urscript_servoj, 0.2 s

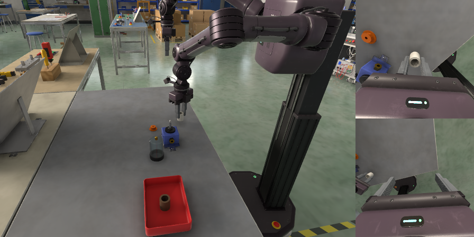R joints -56 143 55 83 -81 27 130, 553 -269 1125, 0 0 -100, 0 -100 0, 110. L joints 94 14 -117 86 -64 5 116, 483 46 907, 0 0 -100, -73 -68 0, 29. Torso joints 805. Camera 523 923 1400, -3 -86 -51, -100 2 2
servoj([-0.9837, 2.4937, 0.9668, 1.4487, -1.4059, 0.4791, 2.2708]) # right
rq_move(0) # right
servoj([1.6365, 0.2414, -2.0484, 1.5052, -1.1133, 0.0898, 2.0228]) # left
rq_move(188) # left
set_torso([0.805])

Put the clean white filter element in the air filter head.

servoj([-0.9868, 2.4915, 0.9667, 1.4520, -1.4025, 0.4757, 2.2735]) # right
servoj([1.7140, 0.2714, -1.9982, 1.5630, -1.1857, 0.1403, 2.0419]) # left
rq_move(199) # left
set_torso([0.807])
